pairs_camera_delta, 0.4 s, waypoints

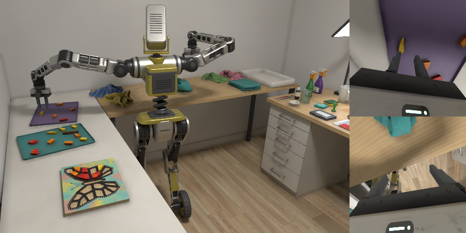R 124 -383 2153, -1 92 39, 95 -11 28, 110. L -841 -63 1871, -1 92 40, 100 0 4, 35. Base. Camera 750, 1 -92 -39

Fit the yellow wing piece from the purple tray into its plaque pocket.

R: position x=+0 y=+0 z=+0 | L: position x=-19 y=+11 z=+5 rotation rx=+0.0 ry=-1.3 rz=-0.3 | base forward=+0 left=+0 turn_left=+0.0
